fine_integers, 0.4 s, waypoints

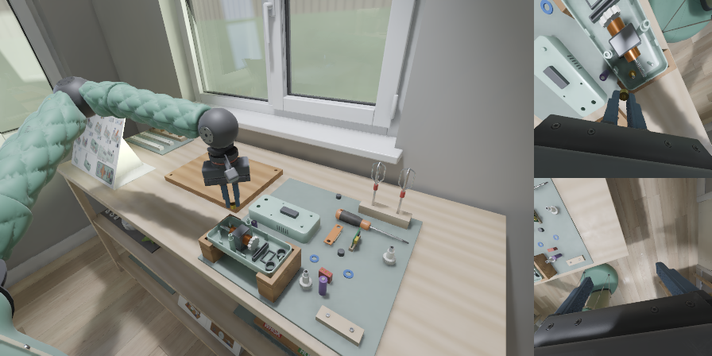R 564 -478 317, 0 0 -100, 0 -100 0, 110. L 584 120 134, 1 0 -100, -74 68 -1, 14. Base. Camera 263 -335 553, 60 59 -54, 67 -74 -7
56436,-47809,31688,-31399,-7,38,11000,58437,12037,13392,-12606,28699,-39,1388,0,0,0

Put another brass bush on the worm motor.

56419,-47785,31702,-31408,-5,16,11000,55930,11441,13771,-23005,21296,21,0,-1,3,1
